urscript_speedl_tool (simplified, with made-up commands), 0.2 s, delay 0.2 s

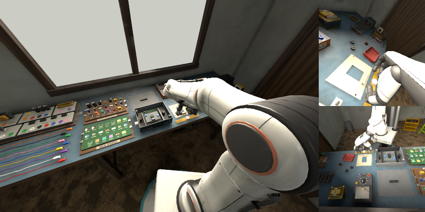R 184 575 494, -1 100 0, 93 1 36, 32, tips 22 29 159, 22 104 161, 9 62 105, -14 57 94, -30 55 85. Base. Head 4 45. Camera 606, 0 71 70, 100 0 0

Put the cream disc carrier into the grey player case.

speedl(in_tool([0.012, 0.001, 0.008, 0.00, 0.00, 0.00]), a=5)
rq_move(193)
set_thumb([0.000, 0.000, 0.000])
set_index([0.000, 0.000, 0.000])
set_middle([0.000, 0.000, 0.000])
set_ring([0.000, 0.000, 0.000])
set_little([0.000, 0.000, 0.000])
set_base([0.000, 0.000, 0.00])
set_head([0.00, 0.00])
